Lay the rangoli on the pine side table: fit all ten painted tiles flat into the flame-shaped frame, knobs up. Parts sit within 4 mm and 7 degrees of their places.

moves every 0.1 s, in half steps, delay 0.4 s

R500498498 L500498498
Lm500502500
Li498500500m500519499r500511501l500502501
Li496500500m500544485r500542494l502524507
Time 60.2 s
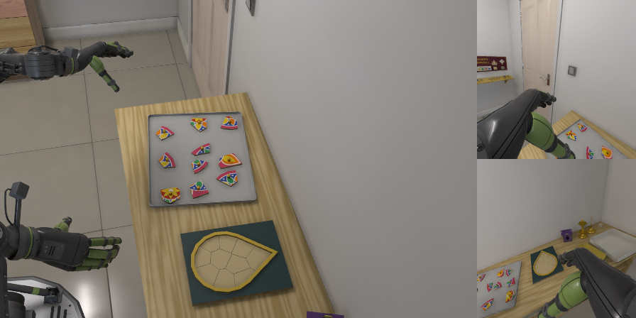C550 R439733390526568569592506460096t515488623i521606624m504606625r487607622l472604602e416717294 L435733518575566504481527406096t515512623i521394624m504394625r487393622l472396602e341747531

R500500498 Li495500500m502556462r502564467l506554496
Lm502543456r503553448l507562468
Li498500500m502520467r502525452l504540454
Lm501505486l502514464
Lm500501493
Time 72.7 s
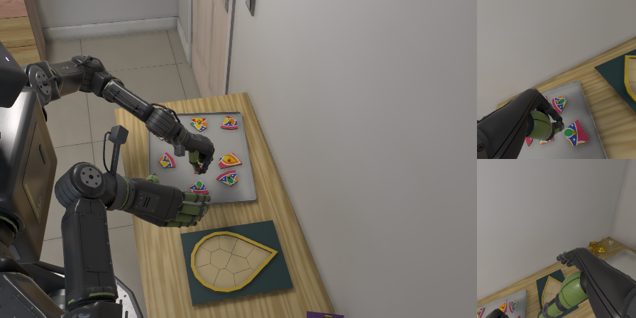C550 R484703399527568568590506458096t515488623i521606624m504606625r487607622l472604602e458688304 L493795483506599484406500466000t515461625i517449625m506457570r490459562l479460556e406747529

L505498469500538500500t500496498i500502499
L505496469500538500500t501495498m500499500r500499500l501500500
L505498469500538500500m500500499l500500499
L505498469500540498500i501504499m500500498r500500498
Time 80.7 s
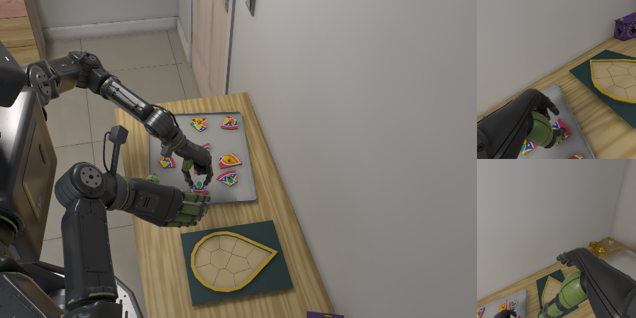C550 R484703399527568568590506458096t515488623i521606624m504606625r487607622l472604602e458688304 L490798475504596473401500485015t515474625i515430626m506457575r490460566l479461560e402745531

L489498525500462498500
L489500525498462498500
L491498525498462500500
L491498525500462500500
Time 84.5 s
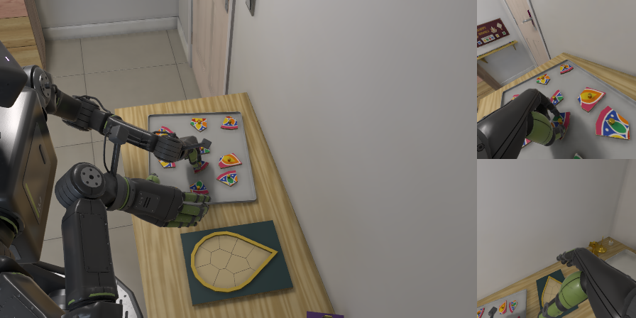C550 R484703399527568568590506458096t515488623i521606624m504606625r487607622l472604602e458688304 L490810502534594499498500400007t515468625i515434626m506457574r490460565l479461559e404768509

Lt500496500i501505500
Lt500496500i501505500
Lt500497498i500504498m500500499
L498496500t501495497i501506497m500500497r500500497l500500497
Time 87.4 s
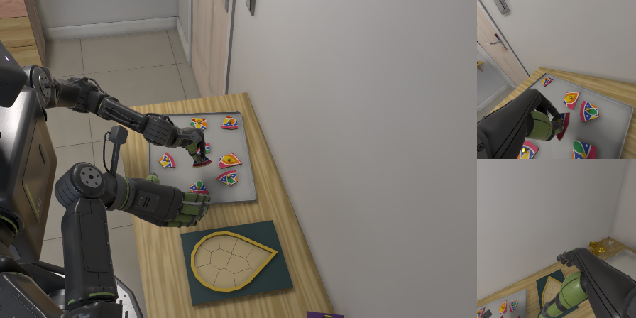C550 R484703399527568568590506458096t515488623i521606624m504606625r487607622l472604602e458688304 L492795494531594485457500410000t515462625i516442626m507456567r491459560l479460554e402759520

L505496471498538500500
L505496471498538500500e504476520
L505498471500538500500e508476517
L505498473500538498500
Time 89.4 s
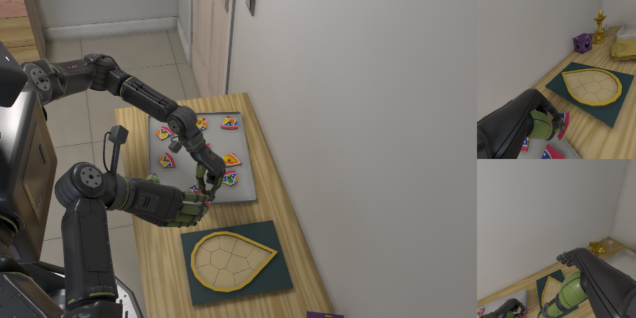C550 R484703399527568568590506458096t515488623i521606624m504606625r487607622l472604602e458688304 L497795462489594467405500532000t515462625i516442627m507456566r490458559l478459554e416744528

L505498469500538500500
L505498469500538500500
L505498469502538500500
L505498467502538500500
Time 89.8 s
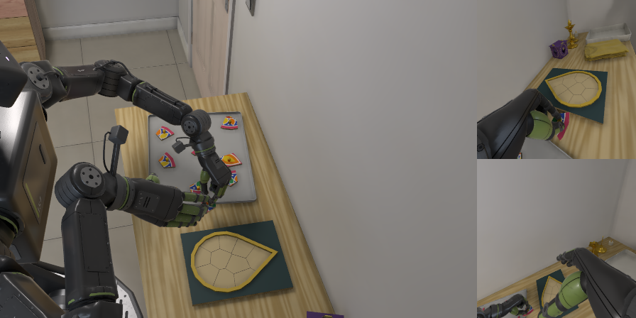C550 R484703399527568568590506458096t515488623i521606624m504606625r487607622l472604602e458688304 L498795456480594472418500558000t515462625i516442627m507456566r490458559l478459554e424746523

L505498467500538500500t500492497
L505498467500538500500
L505496469500538500500
L505496469500538500500
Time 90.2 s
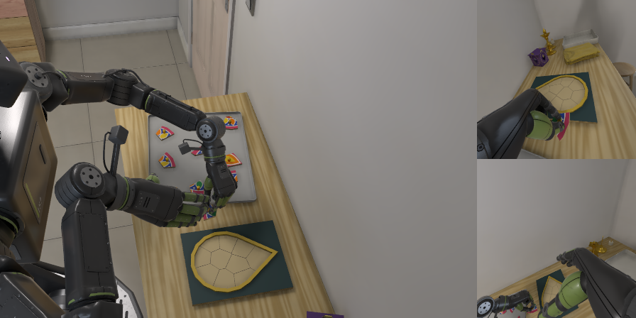C550 R484703399527568568590506458096t515488623i521606624m504606625r487607622l472604602e458688304 L500795450473594479438500579000t515462625i516442627m507456566r490458559l478459554e433747515

L503498468500538500500
L503498468500538500500
L503498470500538500500
L503502472500538498500
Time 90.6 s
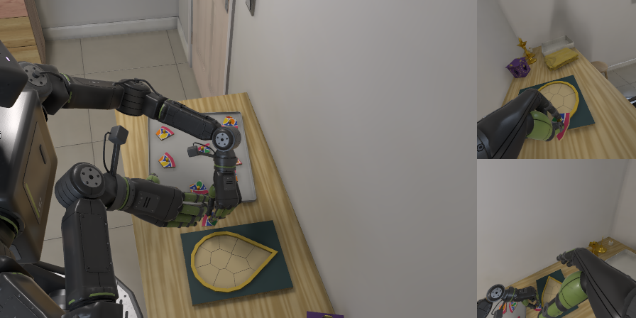C550 R484703399527568568590506458096t515488623i521606624m504606625r487607622l472604602e458688304 L501795443468594487464500593000t515462625i516442627m507456566r490458559l478459554e443747506

L503508472500536498500
L501516476502532500500
L500520482502526500500
L501522488500518500500
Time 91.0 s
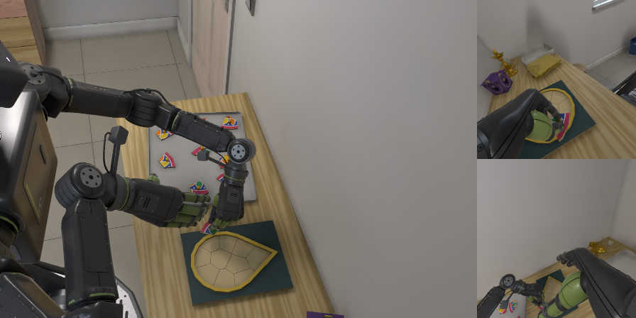C550 R484703398527568568590506458096t515488623i521606624m504606625r487607622l472604602e458688304 L502795436465594497492500600000t515462625i516442627m507456566r490458559l478459554e452744494

L499522494500512500500
L498518498
L498512500
hold
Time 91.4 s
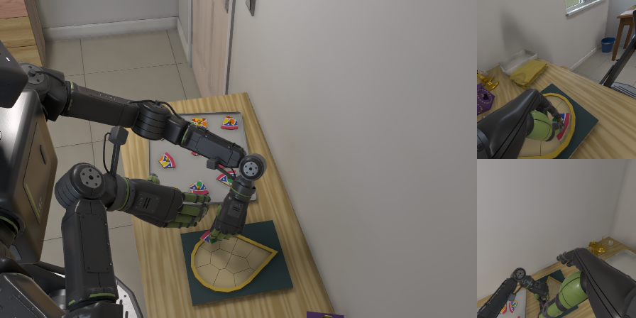C550 R484703398527568568590506458096t515488623i521606624m504606625r487607622l472604602e458688304 L503798431466594506516500599000t515462625i516442627m507456566r490458559l478459554e459741480

hold
hold
hold
hold
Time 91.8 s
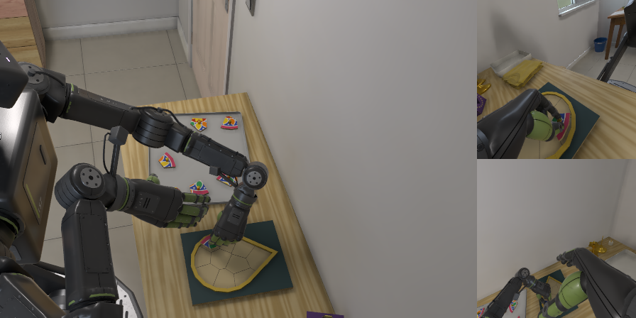C550 R484703398527568568590506458096t515488623i521606624m504606625r487607622l472604602e458688304 L503803430466594508521500598000t515462625i516442627m507456566r490458559l478459554e460741474

L496498502
hold
hold
hold
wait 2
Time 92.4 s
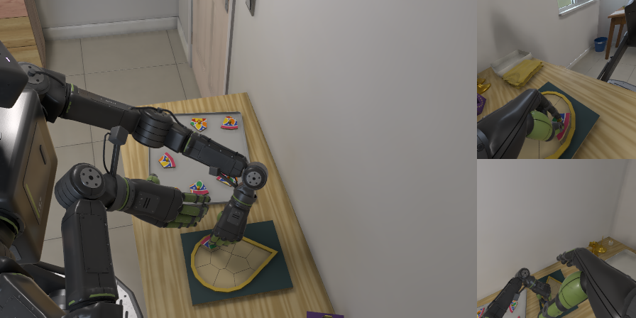C550 R484703398527568568590506458096t515488623i521606624m504606625r487607622l472604602e458688304 L503803431466594508521500598000t515462625i516442627m507456566r490458559l478459554e460741475

hold
L498502502498496496500
L500508502495492494500
L498510504496492496500
L498508502
L498508500
L498506500
L498504502
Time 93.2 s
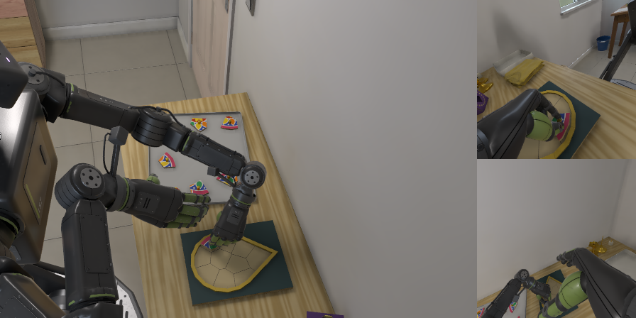C550 R484703398527568568590506458096t515488623i521606624m504606625r487607622l472604602e458688304 L503804431468595505518501598000t515462625i516442627m507456566r490458559l478459554e459743477

L496504504
L496502504
L496500504
hold
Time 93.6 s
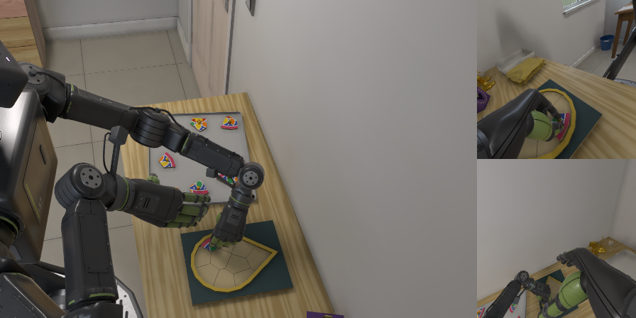C550 R484703398527568568590506458096t515488623i521606624m504606625r487607622l472604602e458688304 L503806431469595504517502599000t515462625i516442627m507456566r490458559l478459554e458744477

hold
L498498502
hold
Lt501494499i501506498
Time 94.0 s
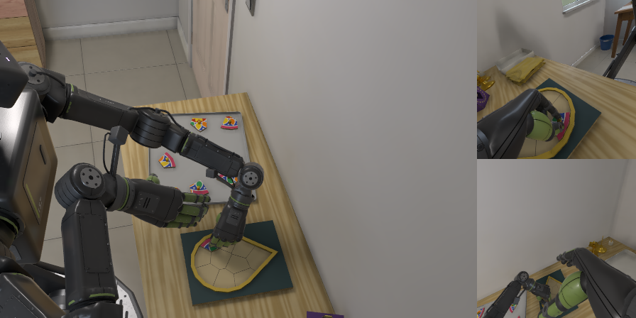C550 R484703398527568568590506458096t515488623i521606624m504606625r487607622l472604602e458688304 L503807431469595504517502599000t515462625i516442627m507456566r490458559l478459554e458744477

Lt500498499i500502499
Lt500501500i500499500
Lt500503500i500497500
Lt500505500i499495500
Lt500505499i499496499m500501503r500500502l500500502
Lt500503499i499498499m500500505r500500503
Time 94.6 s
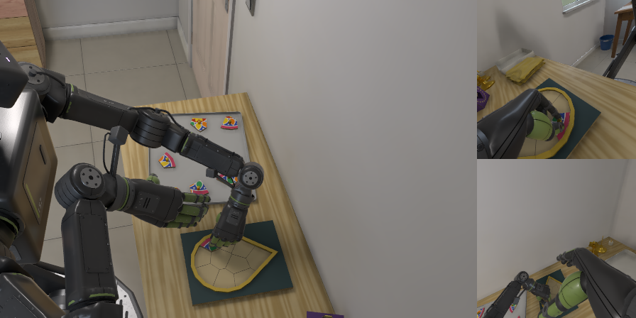C550 R484703398527568568590506458096t515488623i521606624m504606625r487607622l472604602e458688304 L503807431469595504517502599000t515463625i516441626m507456566r490458559l478459554e458744477

Lt500501500i500501500m500500505r500500504
Lt500505500i500496500m500500505l501502503
L498490500t500506500m500500502r500500502l501502503
L498480502i500496499m500500502r500500502
L497466506l500500502e499488526
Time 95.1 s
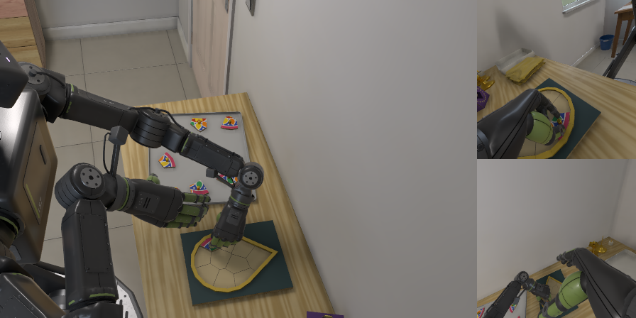C550 R484703398527568568590506458096t515488623i521606624m504606625r487607622l472604602e458688304 L503807431469595504517502599006t515468624i515437626m507457569r490459561l478459555e458744477

L492458515500498500500r500500502
L485458532500496500500r500501501
L479464548500492500500r500501501
L471476569500490500500
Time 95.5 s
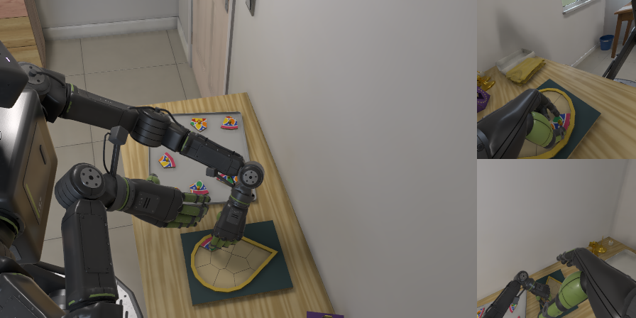C550 R484703398527568568590506458096t515488623i521606624m504606625r487607622l472604602e458688304 L503805431469595504517502599013t515473624i515434626m507457573r490459564l479461558e458744478

L465486586500490502500
L460494599500490502500
L456498601500490502500
L456498601500490502500
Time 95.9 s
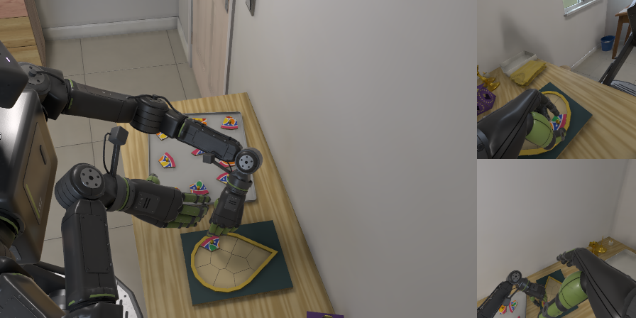C550 R484703398527568568590506458096t515488623i521606624m504606625r487607622l472604602e458688304 L501797438469595503514501599014t515474624i515433625m507457574r490459566l478461559e455743490

L458498601500490502500e445486568
L458500603500490502500
L456504601500490502500
L458506599500490502500
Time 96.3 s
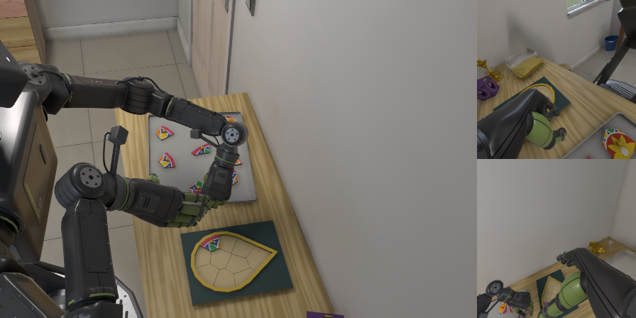C550 R484703399527568568590506458096t515488623i521606624m504606625r487607622l472604602e458688304 L492796458468595501506501600014t515474624i515433625m507457574r490460566l478461559e444744508

L460510599500490502500
L463514590500490502500
L466514578502492500500
L472512561502494500500
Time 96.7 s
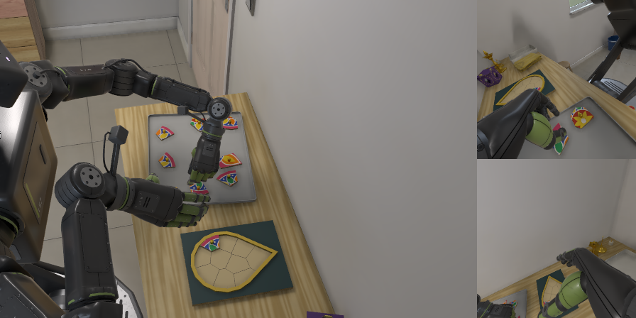C550 R484703399527568568590506458096t515488623i521606624m504606625r487607622l472604602e458688304 L484796480467594498498501600014t515474624i515433625m507457574r490460566l478461559e431741522

L480510544500494500500
L487508526500496502500
L493506513
L496502504
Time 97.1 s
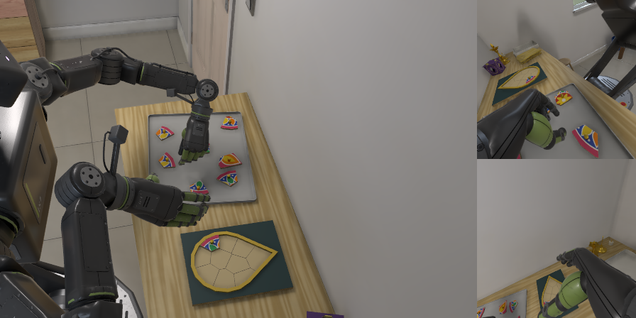C550 R484703399527568568590506458096t515488623i521606624m504606625r487607622l472604602e458688304 L476799500467594496490501600014t515474624i515433625m507457574r490460566l478461559e421738529

hold
hold
hold
hold
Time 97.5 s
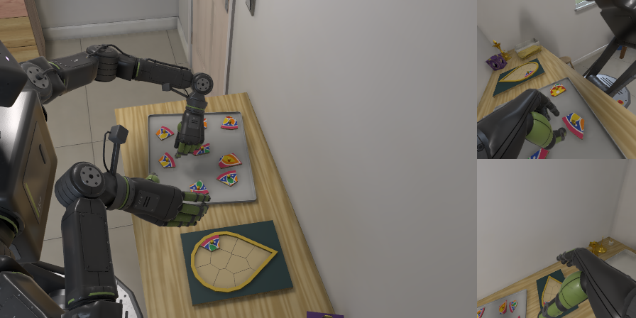C550 R484703399527568568590506458096t515488623i521606624m504606625r487607622l472604602e458688304 L473802507466594495487501599014t515474624i515433625m507457574r490460566l478461559e419738530

hold
L500498496
hold
L500496496
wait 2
L488506497t501496500i500504500
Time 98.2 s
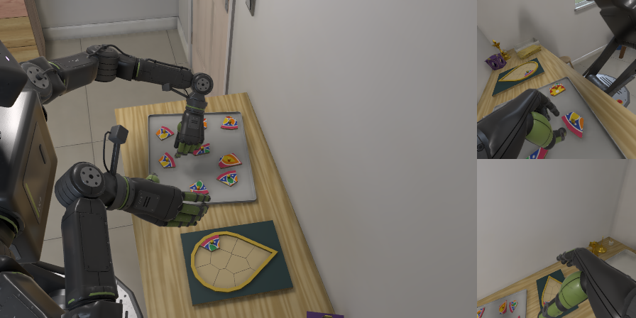C550 R484703399527568568590506458096t515488623i521606624m504606625r487607622l472604602e458688304 L473802507466594495487501599014t515474624i515433625m507457574r490460566l478461559e419738530

L476516497i500503499l501500499e481496508
L467524495i500503500l501500500e477496510
L469528495t500498500i500502500
L477524494t500497500
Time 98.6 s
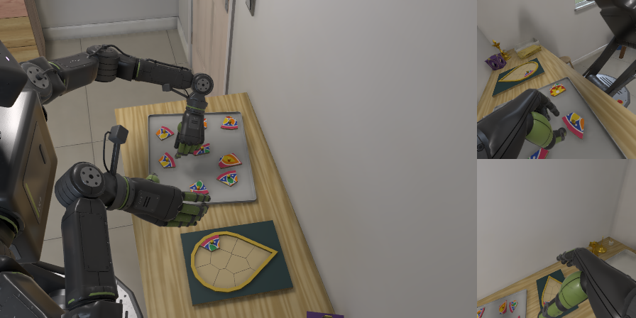C550 R484703399527568568590506458096t515488623i521606624m504606625r487607622l472604602e458688304 L473802507466594495488501599014t515474624i515433625m507457574r490460566l478461559e419738530

L488516497t500497500i500503500
L494506499t500496500i500503500
Li500503500
Lt499497500i500504500
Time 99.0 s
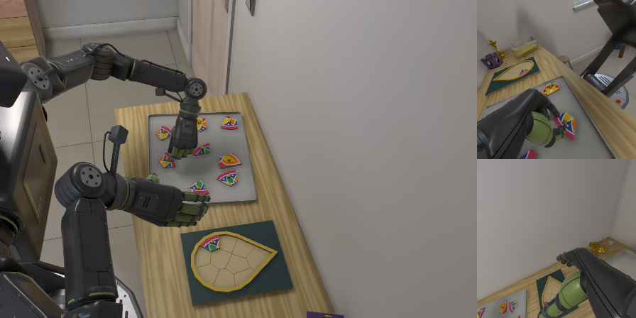C550 R484703399527568568590506458096t515488623i521606624m504606625r487607622l472604602e458688304 L467807506466594495488501599008t515470624i515436625m507457574r490460566l479461559e415738532

Lt499497500
Lt500496500i501504500
Lt500496500i500504500
Lt500498499i500503499
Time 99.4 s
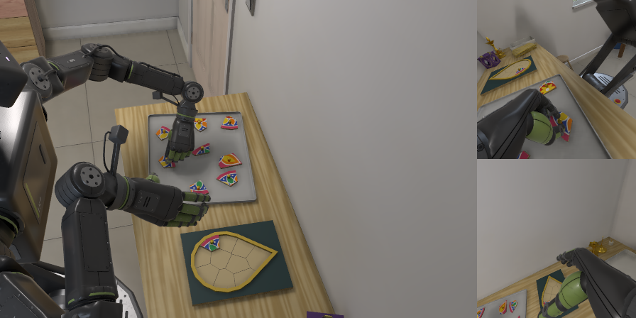C550 R484703399527568568590506458096t515488623i521606624m504606625r487607622l472604602e458688304 L466809506466594495488501599003t515466624i516439625m507457574r490460566l479461559e413739532

L498496498t501496498i501505498m500500497r500500497l500500498
L498494498
L500490498t501493498i501506498m500500497r500500497l500500497
L500484498m500500497r500500497
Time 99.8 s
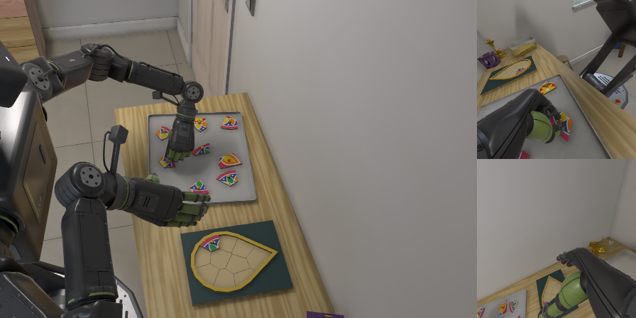C550 R484703399527568568590506458096t515488623i521606624m504606625r487607622l472604602e458688304 L466809506466594495487501599000t515464625i516442626m507457574r490460566l479461559e413739532

L498478498m500500497l501499498
L498476498m500500497r500499497l501499498
L498476498
L498482498m500500498l500499498
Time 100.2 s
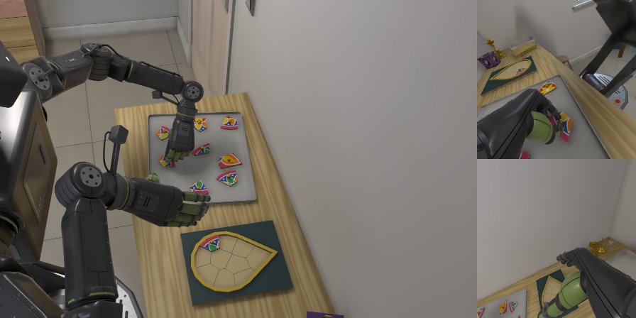C550 R484703399527568568590506458096t515488623i521606624m504606625r487607622l472604602e458688304 L466809506466594495487501599000t515464624i516443625m507456571r490460563l479461557e413738532

hold
L500498498
hold
hold
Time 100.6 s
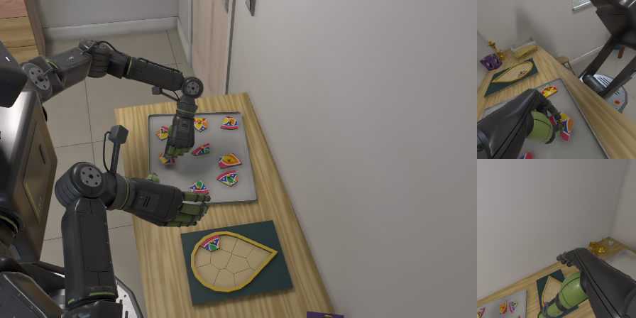C550 R484703399527568568590506458096t515488623i521606624m504606625r487607622l472604602e458688304 L466804506466594495488501599000t515463624i516443625m507456568r490459560l479460555e412736534

L500492496500496500500
L501486492500488500500
L504478483500478498500
L507472475500470498500
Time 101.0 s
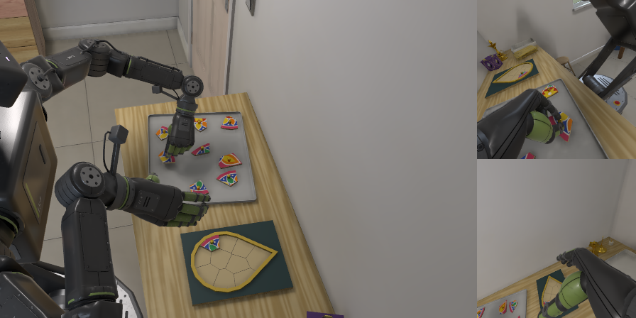C550 R484703399527568568590506458096t515488623i521606624m504606625r487607622l472604602e458688304 L466804506466594495487501599000t515463624i516443625m507456566r490459559l479459553e412736534

L511468467500466500500
L514470460500462500500
L515476454500460500500
L515484452500460500500
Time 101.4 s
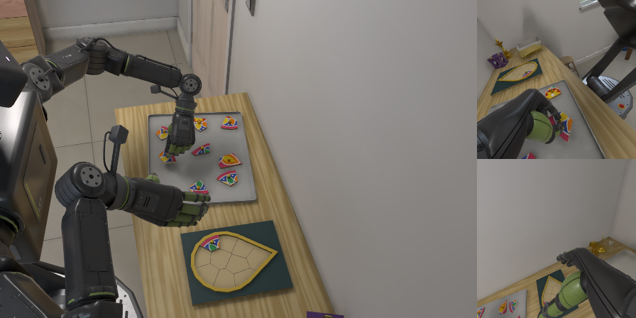C550 R484703399527568568590506458096t515488623i521606624m504606625r487607622l472604602e458688304 L466801504467594492479501598000t515463624i516443625m507456566r490459559l479459553e410735535

L515490452500462500500
L515494452500462498500
L515498452500462498500
L513498452500460500500
